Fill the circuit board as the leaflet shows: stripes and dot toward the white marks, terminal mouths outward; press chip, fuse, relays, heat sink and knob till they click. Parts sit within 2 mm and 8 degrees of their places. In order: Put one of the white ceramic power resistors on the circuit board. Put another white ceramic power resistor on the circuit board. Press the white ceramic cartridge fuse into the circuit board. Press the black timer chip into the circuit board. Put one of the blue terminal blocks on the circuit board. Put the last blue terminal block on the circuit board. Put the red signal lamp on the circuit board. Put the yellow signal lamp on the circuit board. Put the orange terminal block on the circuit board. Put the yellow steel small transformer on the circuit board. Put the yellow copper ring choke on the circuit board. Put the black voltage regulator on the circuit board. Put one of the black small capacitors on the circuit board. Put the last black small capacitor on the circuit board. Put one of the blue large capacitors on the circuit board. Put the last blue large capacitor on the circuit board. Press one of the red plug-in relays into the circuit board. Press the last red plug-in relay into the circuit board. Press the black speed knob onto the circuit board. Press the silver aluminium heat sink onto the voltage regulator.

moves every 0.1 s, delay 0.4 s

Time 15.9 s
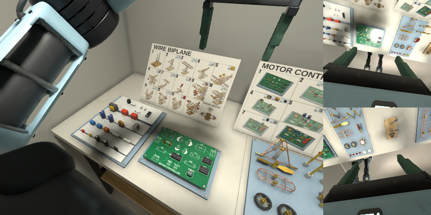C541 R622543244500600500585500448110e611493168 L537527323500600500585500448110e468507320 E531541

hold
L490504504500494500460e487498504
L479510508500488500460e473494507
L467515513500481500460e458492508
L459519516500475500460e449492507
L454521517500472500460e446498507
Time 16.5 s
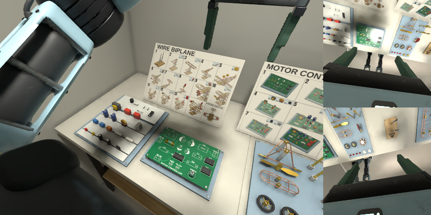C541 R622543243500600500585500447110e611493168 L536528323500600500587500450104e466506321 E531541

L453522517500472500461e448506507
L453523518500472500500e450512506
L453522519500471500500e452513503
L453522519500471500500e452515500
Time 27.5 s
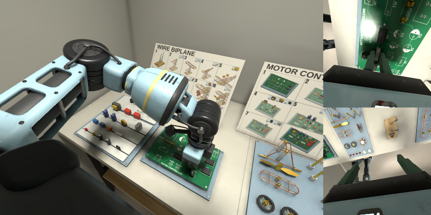C541 R622543243500600500585500447110e611493167 L525614311500600500552500585017e453535333 E531541

L452499523e449498494
L452500523
L452500523
L452501523
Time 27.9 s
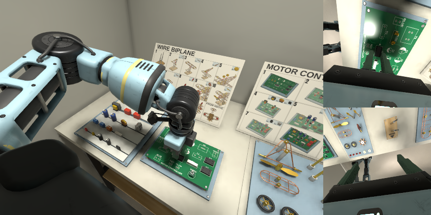C541 R622543243500600500585500447110e611493167 L508611319500600500552500585022e432534334 E531541

L452500524
L452501523
L453501522e459505478
L457503521e466505479
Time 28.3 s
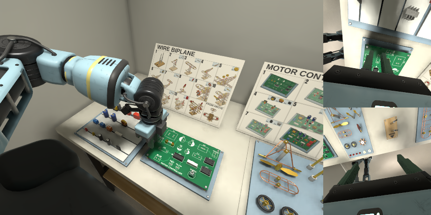C541 R622544243500600500585500447110e611493168 L487611329500600500552500585022e409536329 E531541

L463506518e473505482
L472509514
L482511509
L490508505
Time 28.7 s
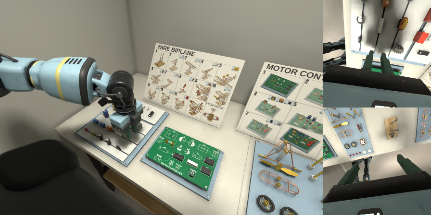C541 R622543243500600500585500447110e611493168 L466611339500600500552500585022e392538319 E531541

L496505502
hold
hold
hold
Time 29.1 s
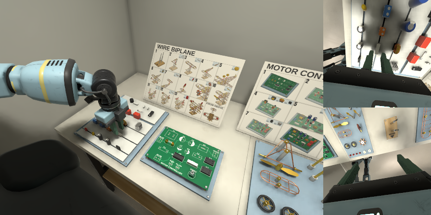C541 R622543243500600500585500447110e611493167 L455615344500600500552500585022e386540315 E531541

L500504500
L500508500500499500500
L500510500
L500509500
L500507500
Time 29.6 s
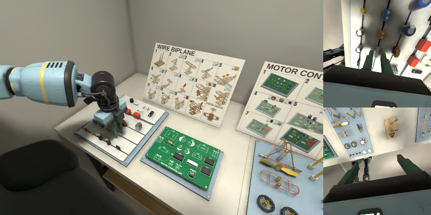C541 R622543243500600500585500447110e611493167 L455615345500600500552500585022e386540315 E531541

L500504500
L500502500
hold
hold
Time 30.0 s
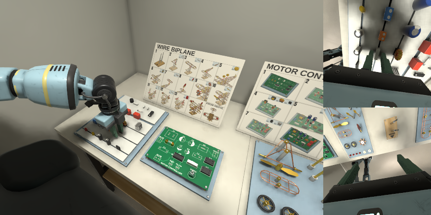C541 R622543243500600500585500447110e611493167 L455619344500600500551500586022e387541316 E531541

L500500500500500500485
hold
hold
hold
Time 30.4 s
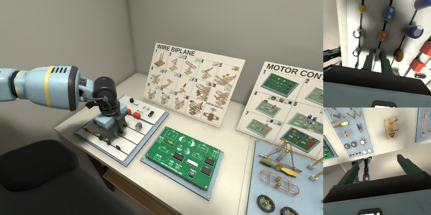C541 R622543243500600500585500447110e611493167 L455620344500600500552500586022e387541316 E531541

hold
L500500500500500500497
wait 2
L502491499
L506483498
L519480492
L533482486
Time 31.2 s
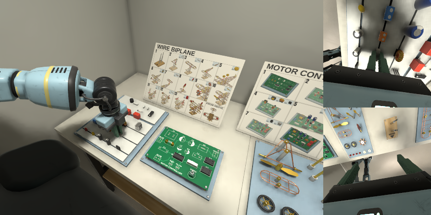C541 R622543243500600500585500447110e611493167 L455620344500600500552500586009e387541316 E531541

L543488482
L547494480e539489523
L548498479e542488522
L548499480
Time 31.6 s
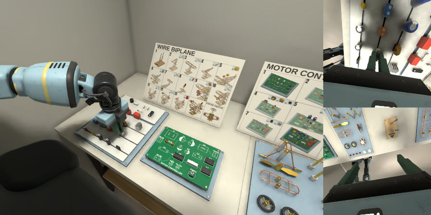C541 R622543243500600500585500447110e611493168 L461614342500600500551500586009e391539319 E531541

L547501481
L544501482
L537500485
L528500488e530497506
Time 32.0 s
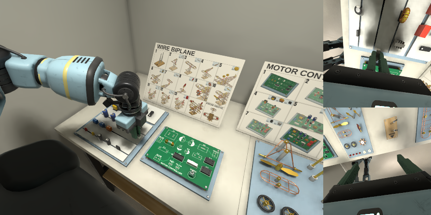C541 R622543243500600500585500447110e611493168 L481611334500600500551500586009e409535328 E531541

L516505493
L505508498
L500506500
hold
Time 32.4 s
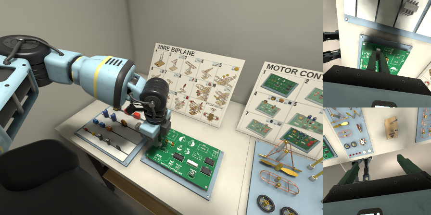C541 R622543243500600500585500447110e611493168 L498612326500600500551500586009e426534333 E531541

L500501500
hold
hold
L500503500500501500500
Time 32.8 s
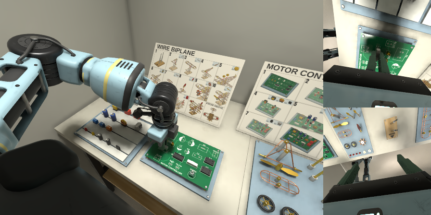C541 R622543243500600500585500447110e611493167 L501613325500600500551500586009e428535333 E531541

L500506500
L500507500
L500505500
L500505500
L500505500
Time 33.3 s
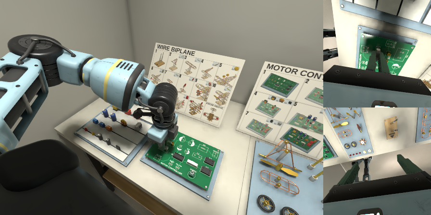C541 R622543243500600500585500447110e611493167 L501615325500600500552500585009e428536333 E531541

L500503500
hold
hold
L500501500500500500507
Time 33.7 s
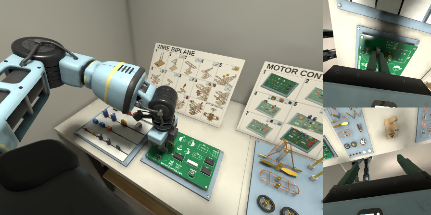C541 R622543243500600500585500447110e611493167 L501617325500600500552500585009e428537334 E531541

hold
hold
hold
L500496500
L500488500
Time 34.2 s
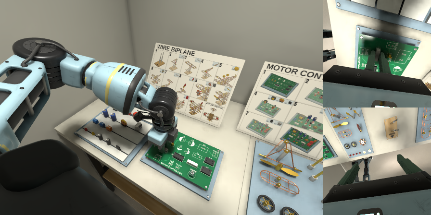C541 R622543243500600500585500447110e611493167 L501618325500600500552500585016e428537334 E531541

L496482507501500502500
L490483519503500505500
L483488533505501508500e498488498
L477495543507501512500
L475498548508501513500
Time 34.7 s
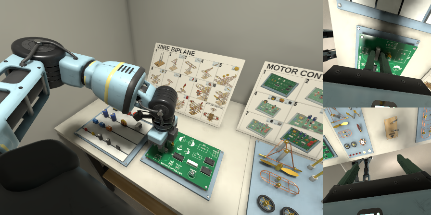C541 R622543243500600500585500447110e611493167 L501614325500600500552500585016e427535333 E531541

L474500549508501513500
L474500550509501513500
L474500550509501514500
L475500549509501513500e510498501
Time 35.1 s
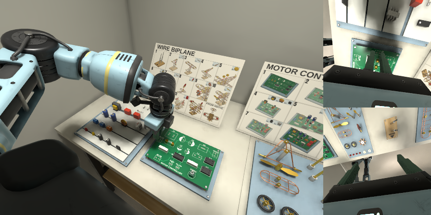C541 R622543243500600500585500447110e611493168 L493610341486599509553500585016e427532333 E531541

L475501548508501512500e511498501
L478502543508501511500
L482505534507501509500
L489509522504501506500
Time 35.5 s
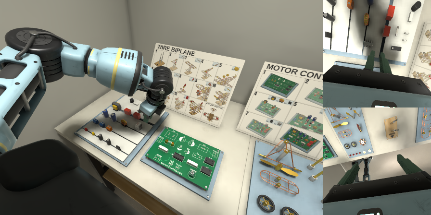C541 R622543243500600500585500447110e611493168 L482610362467592521554500584016e430532333 E531541

L495511510502501503500
L499510502
hold
L501501500
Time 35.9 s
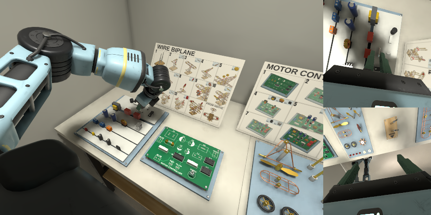C541 R622543243500600500585500447110e611493167 L473612379455584530555500583016e434533334 E531541

hold
hold
L500505500500498500500
L500509501500496500500
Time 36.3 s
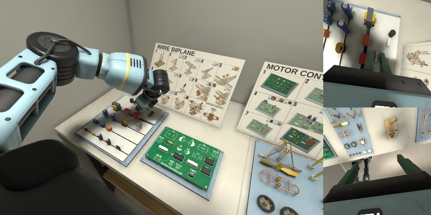C541 R622543243500600500585500447110e611493168 L472615380454583531556500583016e435535334 E531541

L500510501
L501507501
L500505500
L500503500
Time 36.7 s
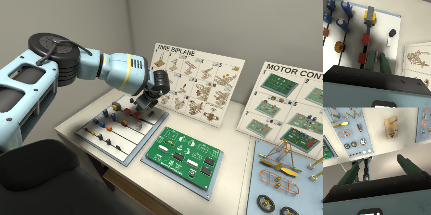C541 R622543243500600500585500447110e611493168 L472617380453583530553500585016e436536334 E531541

hold
L500501500
L500501499500500500484
hold
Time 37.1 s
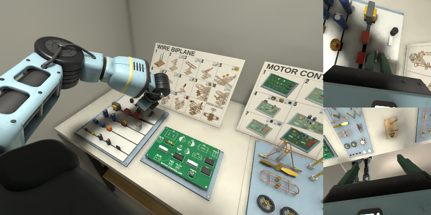C541 R622543243500600500585500447110e611493168 L472619381452583530553500585016e437537334 E531541

hold
hold
hold
hold
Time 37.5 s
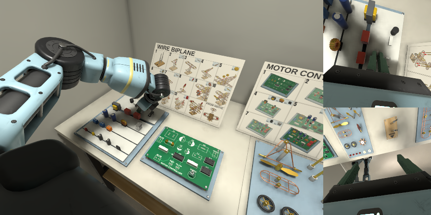C541 R622543243500600500585500447110e611493168 L472620380453583530553500585004e437538334 E531541

L500492500
L501483499
L505475492
L511471483
L520478471
L527488461
